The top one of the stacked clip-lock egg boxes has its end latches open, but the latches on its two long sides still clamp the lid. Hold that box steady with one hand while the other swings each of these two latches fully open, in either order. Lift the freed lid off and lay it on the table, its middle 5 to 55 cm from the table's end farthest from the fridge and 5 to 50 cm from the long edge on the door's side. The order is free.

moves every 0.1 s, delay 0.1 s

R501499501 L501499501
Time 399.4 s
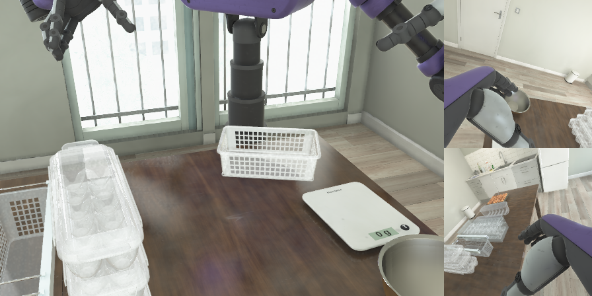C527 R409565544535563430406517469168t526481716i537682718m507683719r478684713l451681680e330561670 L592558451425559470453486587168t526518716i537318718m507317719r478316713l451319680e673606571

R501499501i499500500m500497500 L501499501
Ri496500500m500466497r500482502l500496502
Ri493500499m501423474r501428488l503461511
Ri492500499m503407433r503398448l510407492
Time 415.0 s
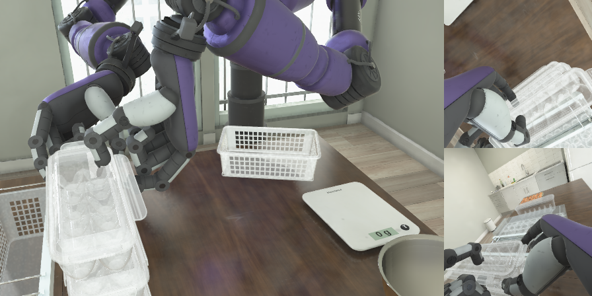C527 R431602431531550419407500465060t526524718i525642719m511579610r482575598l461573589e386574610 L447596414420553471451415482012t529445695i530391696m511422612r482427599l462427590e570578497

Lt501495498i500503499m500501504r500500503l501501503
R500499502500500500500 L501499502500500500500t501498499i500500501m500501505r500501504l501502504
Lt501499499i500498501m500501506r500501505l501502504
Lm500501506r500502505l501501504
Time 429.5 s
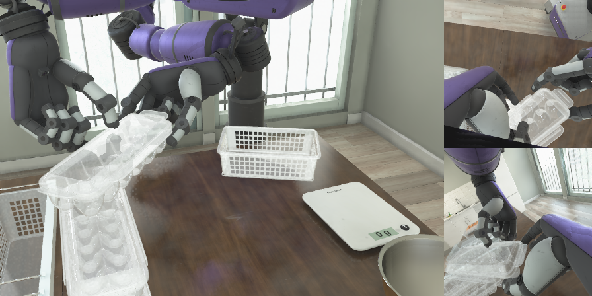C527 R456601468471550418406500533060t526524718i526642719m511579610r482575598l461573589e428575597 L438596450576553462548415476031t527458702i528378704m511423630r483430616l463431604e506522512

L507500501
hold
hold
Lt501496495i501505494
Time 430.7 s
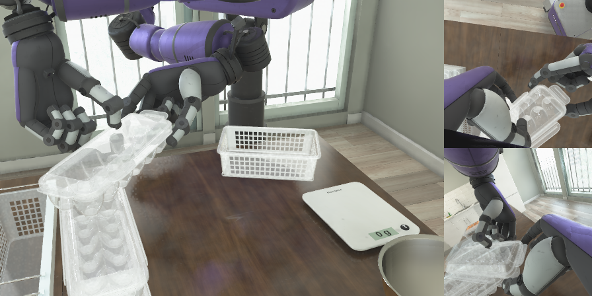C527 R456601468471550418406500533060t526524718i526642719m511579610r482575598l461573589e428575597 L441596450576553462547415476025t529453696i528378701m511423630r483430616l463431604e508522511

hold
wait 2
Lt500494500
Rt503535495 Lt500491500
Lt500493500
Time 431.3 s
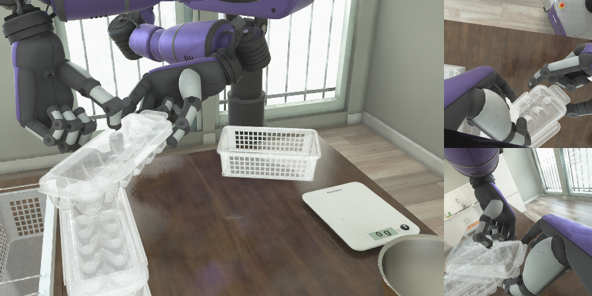C527 R456601468472550418406500533060t526524718i526642719m511579610r482575598l461573589e428575597 L441596450576553462547415476022t529450696i528379701m511423630r483430616l463431604e508522511

Lt500496499i500505499r500500499
Lt501489496i502514496m500500496r500499496l500500496
Lt502481492i503522492m500501494r500500495l501499495
Lt502478492i503522491m500501494r500500495
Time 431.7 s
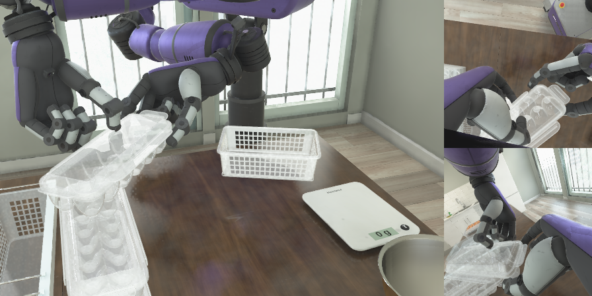C527 R456602468472550418406500533060t526524718i526642719m511579610r482575598l461573589e428575597 L441596449576552462547415476018t529447696i528380701m511423629r483429614l463431603e508522511

Lm500500494r500500495l501499496
Li504521492m500500494r500499495l501499496
Lm500500495r500499495l501499496
L502501503m500500495r499499495l500499496
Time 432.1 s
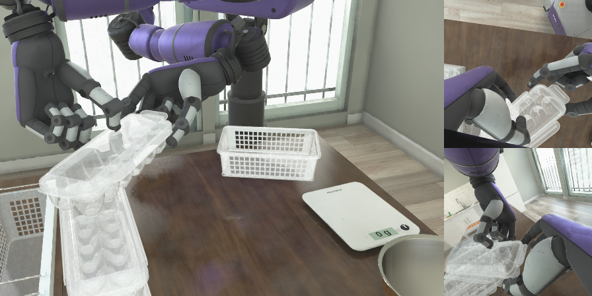C527 R456601468472550418406500533060t526524718i526642719m511579610r482575598l461573589e428575597 L441596449576552462547415477018t529446696i528381701m511424620r483429607l463430597e508522511

Lm500500495r499499495l500499496
Lm500499495r499499495l500499496
hold
Lm500498497r500498497l500499497
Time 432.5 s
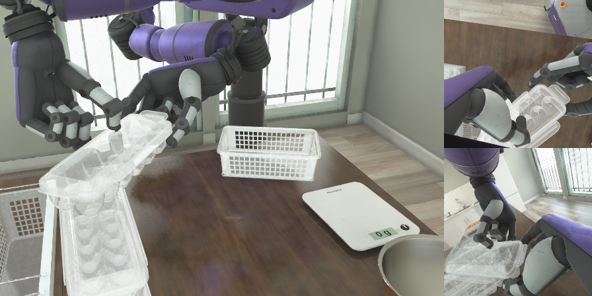C527 R456602468471550418406500533060t526524718i526642719m511579610r482575598l461573589e428575597 L441596449576552462547415477018t529446696i529381701m511424613r483428601l462428592e509522511

L502501503
hold
Lm500499499r499498499l500499500
L502502503
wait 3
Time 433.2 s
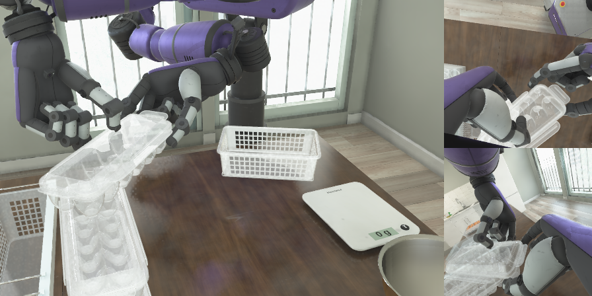C527 R456602468472550418406500533060t525524718i526642719m511579610r482575598l461573589e428575597 L441596449576552462547415477019t529447696i529381701m511421610r482425598l461426589e508522511

L502501503502500502500
L502501503502500503500
L501501503502500503500
L501501503502500504500
L501501503503500504500
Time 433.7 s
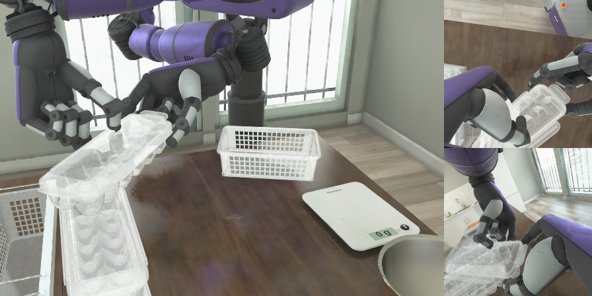C527 R456602468471550418406500533060t525524718i526642719m511579610r482575598l461573589e428575597 L441596449575554462548416477019t529446695i529381701m511421610r482425598l461426589e510522509

L501501503503500504500
L500501503503500504500
Rt505535495 L499501503503500505500
L500501503503500505500e492501506
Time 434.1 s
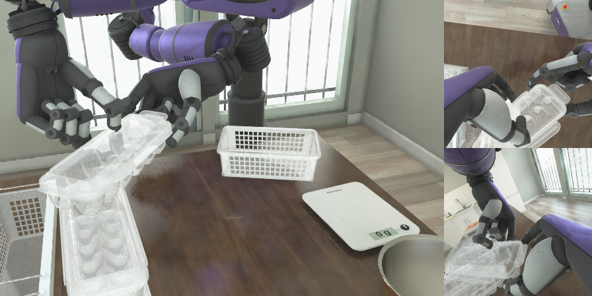C527 R456602468471550419406500533060t524524718i526642719m511579610r482575598l461573589e428575597 L441596449573556462551417476019t529446695i529381701m511421610r482425598l461426589e513522507

L499501503503500505500
L498501503504500506500
L499501503504500506500
L499501503504500506500
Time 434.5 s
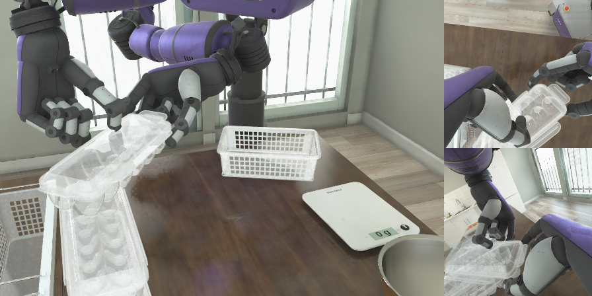C527 R456602468471550419406499533060t524525718i526642719m511579610r482575598l461573589e428575597 L441596449572559463554419475019t529447694i529381702m511421610r482425598l461426589e516520505

Rt507534495 L498501503504500507500
L498501503504500507500t502479495i503522491
L498501503504500507500
L497501503505500507500
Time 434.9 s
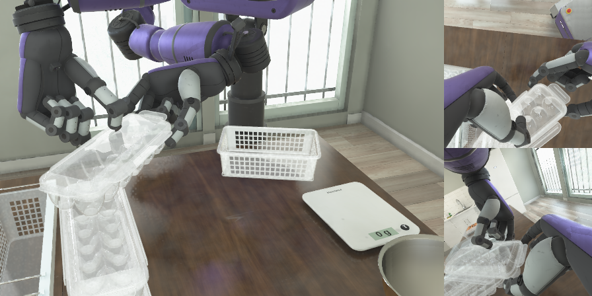C527 R456602468471550419406499533060t524525718i527642719m511579610r482575598l461573589e428575597 L441596449569562463557422474020t529447694i529381702m511421610r482425598l461426589e519520503

L497501503505500507500
Rt508534495 L498502503504500507500
L501501502503500506500i502515494
L503502501503500505500i502512495
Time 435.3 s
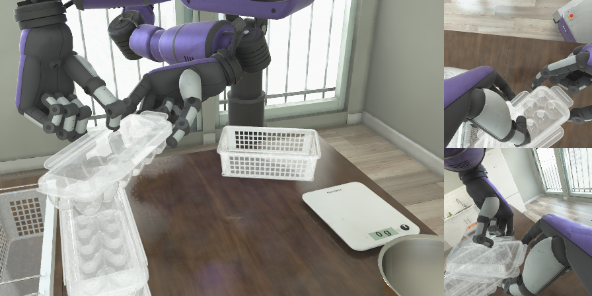C527 R456602468471550418406500533060t527524718i526642719m511579610r482575598l461573589e428575597 L439596450566567465561426472015t530446695i529388699m511421610r482425598l461426589e522520501

L503503500503500505500t502481494l501501500
L504504500503500504500t501486496i501509497m500501501r500500501l501501501
L504505500503500503500t501490497i501505498m500501502l502501502
L503505500503500503500t500494499i500503499m500501504r500501503l502501503
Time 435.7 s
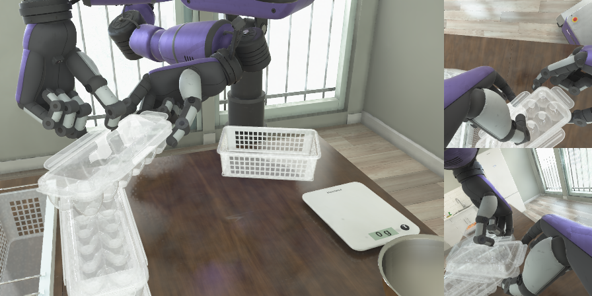C527 R456602468472550418406500533060t527524718i525642719m511579610r482575598l461573589e428575597 L439595450561571466565430471011t530442693i529388699m511421610r482425598l461427589e527520498

L503505500502500503500t500498501i500501500m500501505r500501503l502501503
Rt503535494 L504505500502500503500t500501502i500498500m500501505r500501504l501502504
L503505501502500503500t499503503i499496501m500501506r500501505l501502504
L503505500502500504500m500501506r500502505l501502504
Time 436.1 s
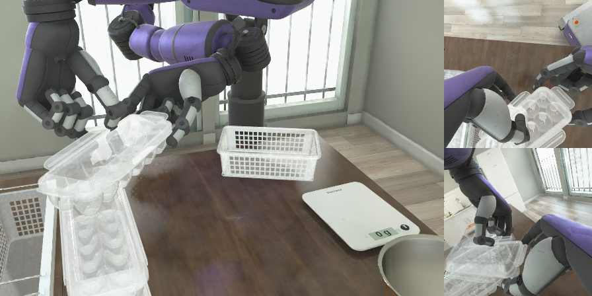C527 R456602468472550418406500533060t527524718i525642719m511579610r482575598l461573589e428575597 L439595450559574467568433469011t530442693i529386700m511423616r483427603l462429593e530521497

L504504499502499504500t500501502r500501504l501501504
L505504499502499503500m500500503r500501503
L505505499502500503500m500500502l501500502
L504505499502500503500m500500502
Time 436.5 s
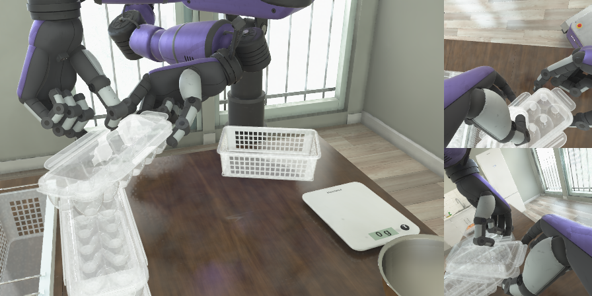C527 R456602468472550418406500533061t527524718i525642719m511579610r482575598l461573589e428575597 L438595451555577469571437469014t530444693i528383700m511424622r483428608l463431598e533522495

L504504499502499503500r500500501
L504504499502499503500
L504505499502500503500
L505505499502500503500
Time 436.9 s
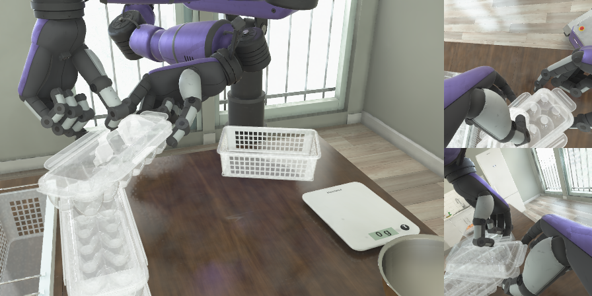C527 R456602468472550418406500533061t526523718i525641719m511579610r482575598l461573589e428575597 L438595451552580470574440468015t530444693i528383700m511424624r483429610l463431599e536522494

hold
L504505499501500502500
hold
hold
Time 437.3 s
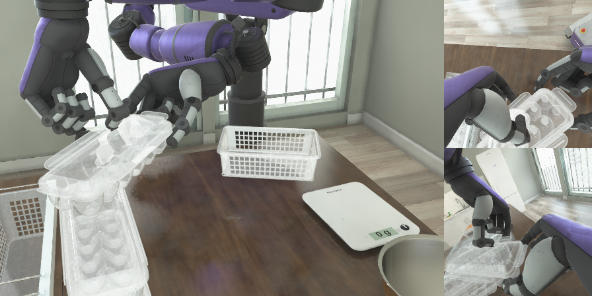C527 R456602468471550418406500533061t526523718i525641719m511579610r482575598l461573589e428575597 L438595451549582471575443466015t530444693i528382701m511424624r483428610l463431599e539523492

L503503500501499500500t500500501
L502500500
L501498501t500501500i500499502
L499496502t500503500i499498504
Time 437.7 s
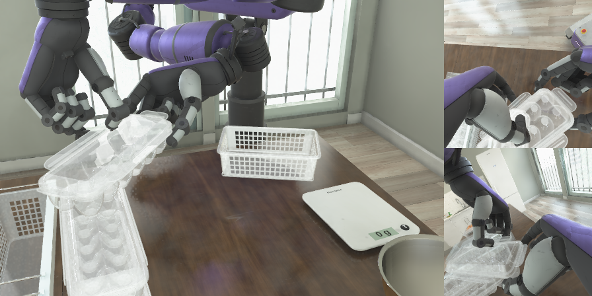C527 R456602468472550418406500533060t526524718i526642719m511579610r482575598l461573589e428575597 L438595451549582471575443467015t530444693i528382701m511424624r483428610l463431599e539523492

L492494505t500504500i499497507
Rt502535495 L484492507t499507503i499496506m500500502r500500502l500500502
L481489508500499501500t499508512i500493512m500500504r500500503l500500503
L484485506500497502500t497522524i500489510m500500505r500500504l500500503
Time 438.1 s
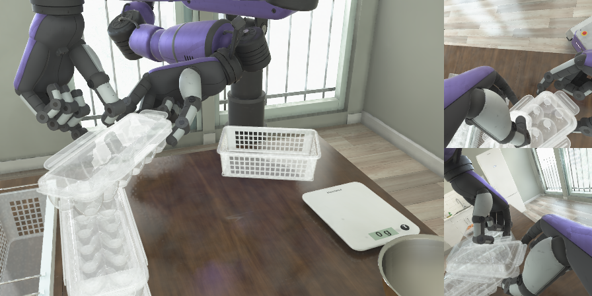C527 R456601468471550418406500533060t527524718i526642719m511579610r482575598l461573589e428575597 L434593452549583472576444466021t529448694i527378708m511424624r483429610l463431600e535522494

L492473499500493506500t497521520i500493507r500501503l501500503
R501499500 L498464493501489510500t499508505i500503493m500500502r500501502l501501502e501489500
R498498498500498500500 L504467485502487512500t500499499i499501502m500500501r500501502e508489495
R496497495500496500500 L507479480502487511500t500507499i499490503e509499496
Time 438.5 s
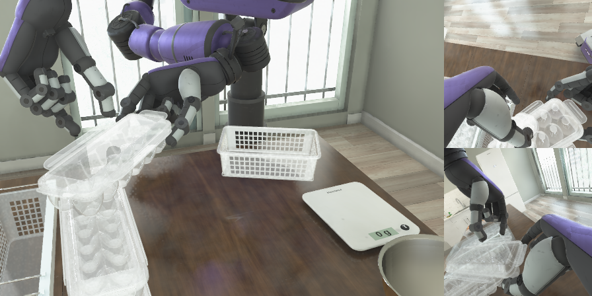C527 R456601468472550418406500533060t527524718i526642719m511579610r482575598l461573589e428575597 L429583452546586478582449474046t527469718i527370716m511424629r483429615l463431604e533518495

R491499491500494500500 L509493474502488510500t500519502i500480505e507506495
R491496487499493500500 L510498471503489509500t499525502i500477501
R490498488500492500500t501535494 L512500470502489509500t500522501i500475500
R489496487500491500500 L511499471502488509500t500525500i500475500
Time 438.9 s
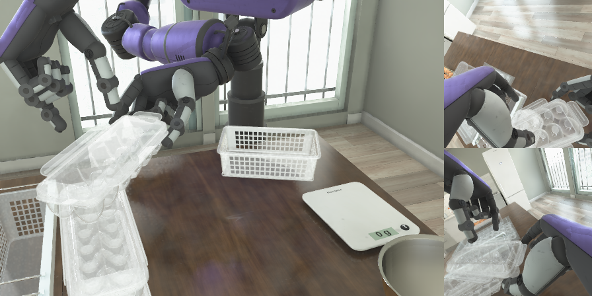C527 R453601464477550417403500526060t527524718i526642719m511579610r482575598l461573589e422575597 L431579442536593488592463488071t527485718i526351720m511424630r483430616l463432604e543517491

R487498486500490500500e473497506 L512500471501488509500t501521500i501476498
R486500484499489500500e471497507 L511501471501489509500t500515499i500484497
R485500483499489500500e470498508 L512501470501489509500t499510498i500493498
R485499483500488500500e471498508 L512501471501489509500
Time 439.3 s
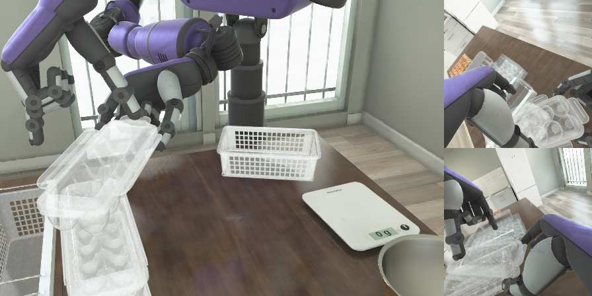C527 R449600457489550414401500513060t526524718i526642719m511579610r482575598l461573589e411573599 L435579429525597497597475503115t527513718i526319718m511424630r483430616l463432604e552520488

R484498482500488500500e471497509 L511500472501489509500t500504499
R484498482500488500500e472496509 L511500472501489509500
R485499483500488499500e474497509 L511501472501489509500
R485499482499488499500e475496509 L512501471501489508500
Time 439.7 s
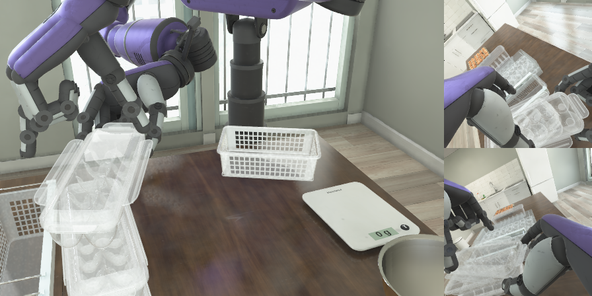C527 R443601448503551414400500497060t526524718i526642719m511579610r482575598l461573589e399571602 L438579417513599503597487519120t526519716i526321719m511424630r483430616l463432604e560524486

R485498483499488500500 L512501472501489509500
R485498484499489500500 L511500475501489508500
R486498485500490500500 L508501485500493505500
R488499486500490500500e487494505
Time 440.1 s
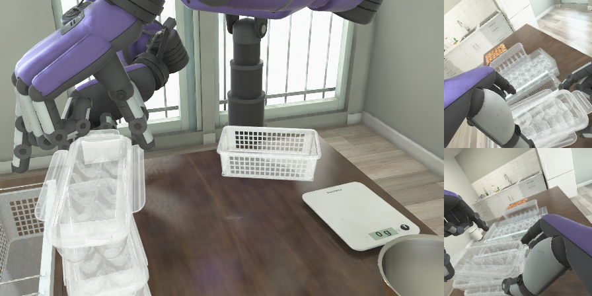C527 R437601440517550415402500481060t526524718i526642719m511579610r482575598l461573589e389569606 L442580405500600507594497534120t526519716i526321719m511424630r483430616l463432604e567527485

R488498488499491500500e489494504
R489498489499492499500e492496502 L500498503
R492499491500494500500e495497501
R494500493500495500500e499498499
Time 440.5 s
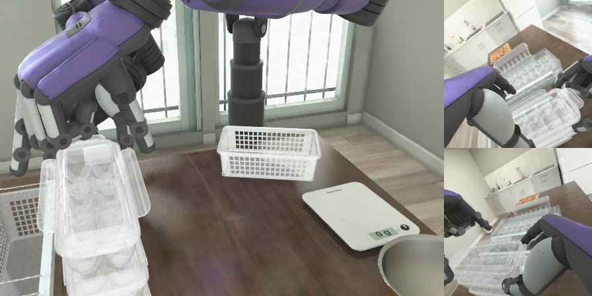C527 R433601434528550418405500468060t526524718i526642719m511579610r482575598l461573589e383566608 L442580403498600507593499536120t526519716i526321719m511424630r483430616l463432604e568528484

R497500497
R499500500
R501501502
hold
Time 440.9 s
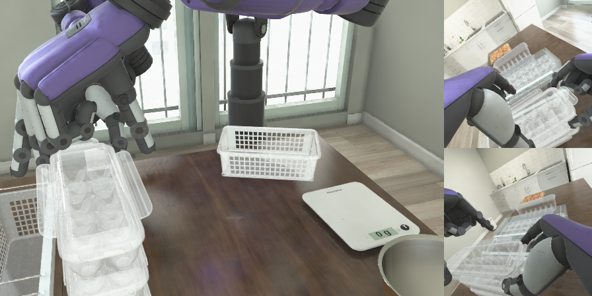C527 R432601431532550420407500463060t526524718i526642719m511579610r482575598l461573589e381565609 L442580403498600507593499536120t526519716i526321719m511424630r483430616l463432604e568528484

hold
hold
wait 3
L501497502
hold
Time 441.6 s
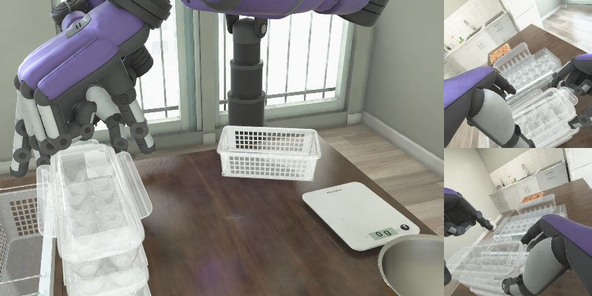C527 R432602431532550420407500464060t526524718i526642719m511579610r482575598l461573589e382566609 L442580403498600507593499536120t526519716i526321719m511424630r483430616l463432604e568528484

hold
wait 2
Li500496499
Lt500503499i502491497m499498510r500500502
Lt495511495i505480492m497480544r499501522l501504510
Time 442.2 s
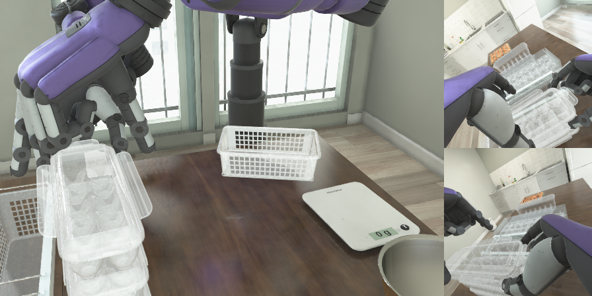C527 R432602432532550420407500464060t526524718i526642719m511579610r482575598l461573589e382566609 L442580403498600507593499536121t526519716i526320718m511424630r483430616l463432604e568528484

Lt500519490i508480489m496428572r495462571l499490552
Lt502521488i508482487m497383558r493397581l492434580
Lt500514490i505488490m499406525r495377550l487370547
Lt500506494i502495494m501452500r501415509l485379501
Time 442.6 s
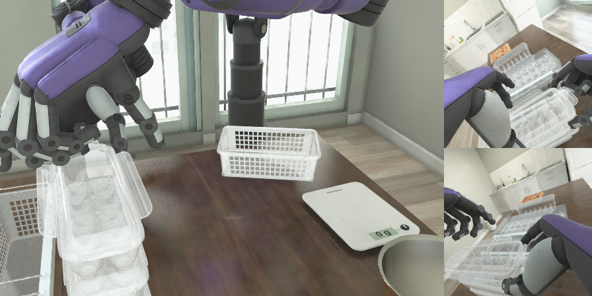C527 R432602431532550420407500464060t526524718i526642719m511579610r482575598l461573589e382566609 L442580403498600507593499536168t526538707i534298707m506353705r478390691l462418663e568528484

Lt500502497m500478495l495434475
Lt501501499r501481494l501482486
L502500501t500494503i500506505m500497503r500491500l503509507
L502505501t500487507i500512510m500510509r500502507l500514510
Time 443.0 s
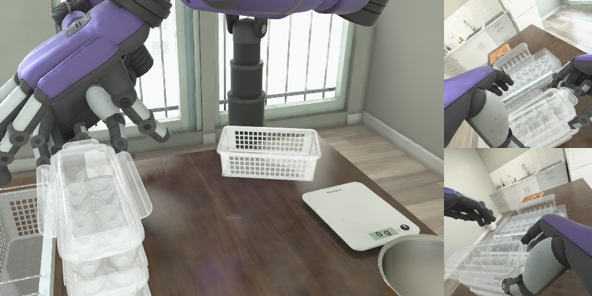C527 R432602431532550420407500464060t526524718i526642719m511579610r482575598l461573589e382566609 L442580403498600507593499536168t527544701i536294701m507295703r479302699l451301666e568528484

L501510501t500488507i500512510m500512510r500510509l499508506
L501513502t500491506i501513509m500512509r500512509l499504503
L501513501t500493504i501507504m500505503r500506504
L501511501t500493504i500506503m500505503r500506503
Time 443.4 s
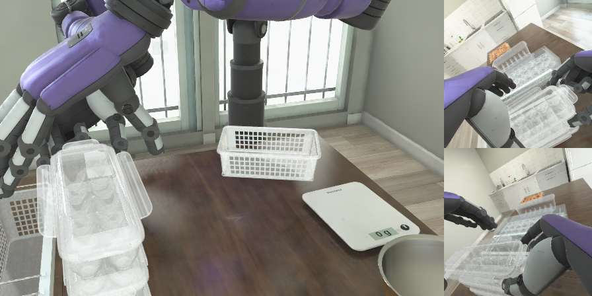C527 R432602431532550420407500464060t526524718i526642719m511579610r482575598l461573589e382566609 L442584403498600507593499536168t526531709i537307712m507307714r478305707l452316678e568530484

L501510502t500501498i500504502m500503501
L501510502t500498499i500506502m500505502
L501508502t501500500i500500499m500501500
L501506501t500493503i500501500m500501500
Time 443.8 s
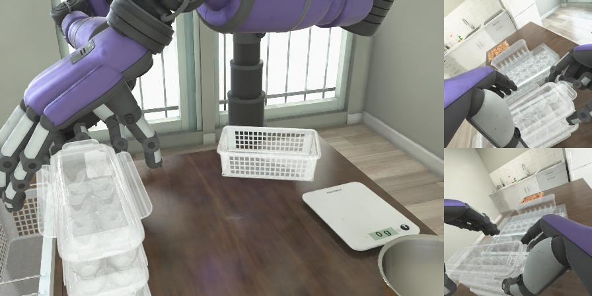C527 R432602431532550420407500464060t526524718i526642719m511579610r482575598l461573589e382566609 L442590403498600507593499536168t526527710i537314716m507312717r479311710l451314677e569533485

L501504502t500488504i500503501m500502500
L501502502t500486504i500507503m500503501
L501500501t500505499i500496499m500499500
Lt500503500i500497499m500500501r500505503l500502501
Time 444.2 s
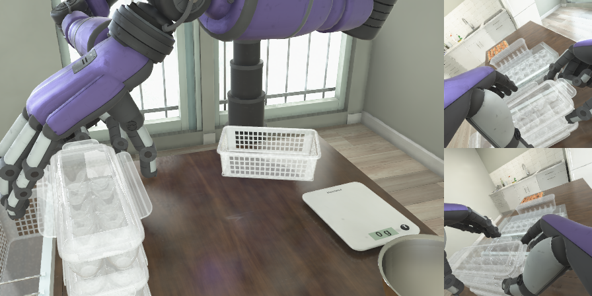C527 R432602431532550420407500464060t526524718i526642719m511579610r482575598l461573589e382566609 L442592403498600507593499536168t526514715i537318717m507315717r478311710l451314677e569534485

Lt500507500i500500501m500502502r500503502l500507504
Lt500501501i500502502m500504502r500504502
Lt500499501i500503502m500505501r500504501l500503502
Lt500496502i500504502m500504501
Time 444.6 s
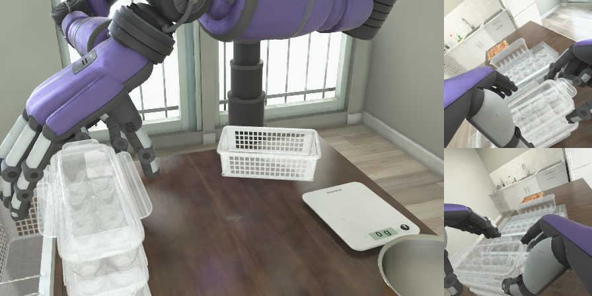C527 R432602431532550420407500464060t526524718i526642719m511579610r482575598l461573589e382566609 L442592403498600507593499536168t526521715i537316717m507317719r479315712l451320680e569534485

Li500505502m500506501r500506500l500501500
Lt500497501m500505500r499505500l500502501
Lt500497501i500504500r499505500
Lt500496501i500505500m500504500r500506500l500499500
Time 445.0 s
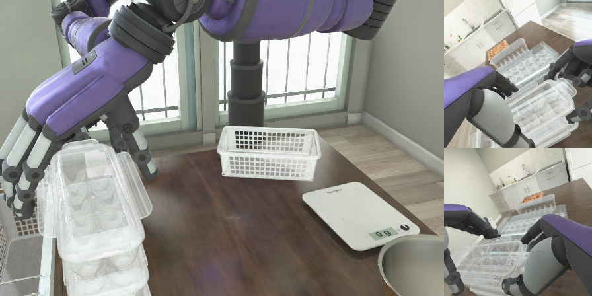C527 R432602431532550420407500464060t526524718i526642719m511579610r482575598l461573589e382566609 L442592403498600507593499536168t526517717i537321720m507323720r478322713l451322681e569534485

Lt500492501i500504500m500505500r500506500
Li500505500m500505500r500506500
Lt499500500i500499500m500504500r500501500l501501501
Lt500501500i500499500m500505500
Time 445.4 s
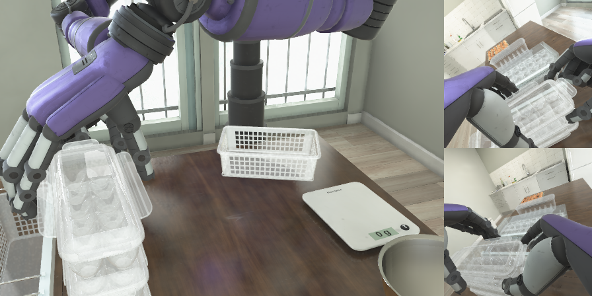C527 R432602431532550420407500464060t526524718i526642719m511579610r482575598l461573589e382566609 L442592403498600507593499536158t527511717i537327719m507329719r478328712l451321681e569535485

L501498502t500498501i500501500m500499500r500501500l500503502
Lt500490502i500505501m500501500r500502501l500508504
Lt500483503i500508501m500502500r500503501l500508504
Lt500480503i500510502m500505500
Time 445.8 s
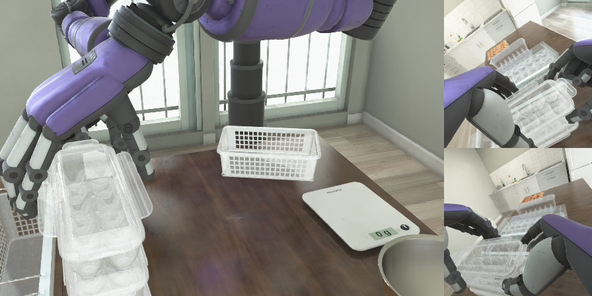C527 R432602431532550419407500464060t526524718i526642719m511579610r482575598l461573589e382566609 L442592403498600507593499536157t527512718i537327719m507329719r478328712l451326683e569535485

hold
hold
hold
L501497502499500502500
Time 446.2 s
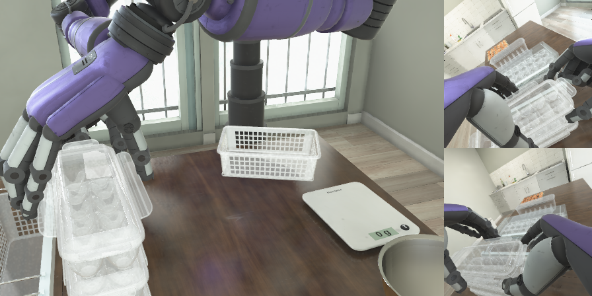C527 R432602431532550419407500464060t526524718i526642719m511579610r482575598l461573589e382566609 L442592403499600507593499536155t527510718i537327719m507330719r478328713l451331686e569534485

L501496502
L502496502499499502500
L501496502499500503500
L501496502499500503500
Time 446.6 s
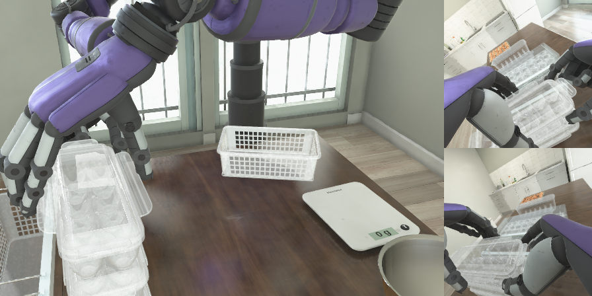C527 R432602431532550419407500464060t526524718i526642719m511579610r482575598l461573589e382566609 L442592403496600505593502537155t527509718i537327719m507330719r478328713l451331686e571535484

L502495501
L502495501500500502500
L501495502499500502500
L501495502500500500500e482496503
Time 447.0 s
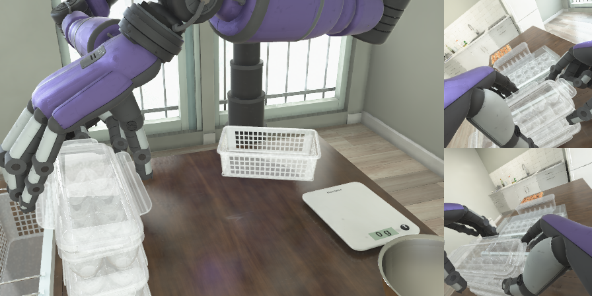C527 R431602431532550419407500464060t526524718i526642719m511579610r482575598l461573589e382566609 L442591403493600504593505536155t527509718i537327719m507330719r478328713l451331686e575537484

L500493501
L499491500501500497500
L499491501501500496500
L500489501501500497500
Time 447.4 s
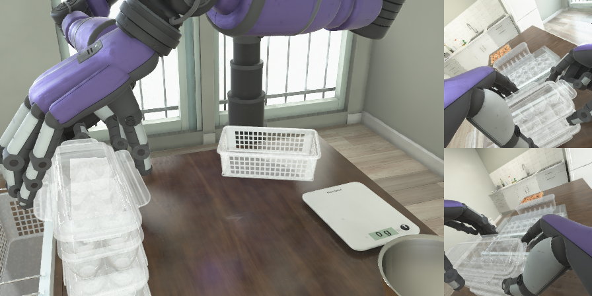C527 R432602431532550419407500464060t526524718i526642719m511579610r482575598l461573589e382566609 L442588403495600506593502536154t527509718i537327719m507331719r478329713l451331686e573534484

L501484501500500498500
L501479502
L501478502t500486501i499508501m500503500l500501501
L500486502t500495500i500503500m500503500r500501500l500502501
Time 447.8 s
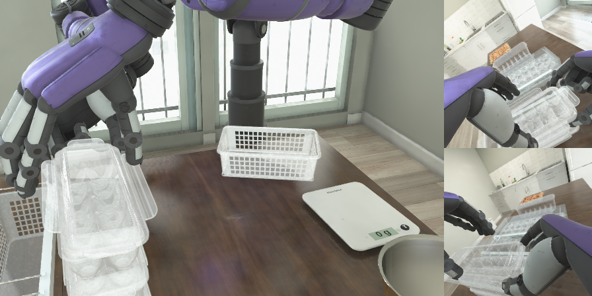C527 R432602431532550419407500464060t526524718i526642719m511579610r482575598l461573589e382566609 L442582403498600506593500536131t527493721i537336721m507334719r478331713l451331686e569530484

L501494501t500513497i500495498m500503500r500502499
Lt500510497i500497498m500505500r500503499
L501500501i500499499m500505500r500504500l500503501
Lt500498499i500504500m500505500r500506500l500504502
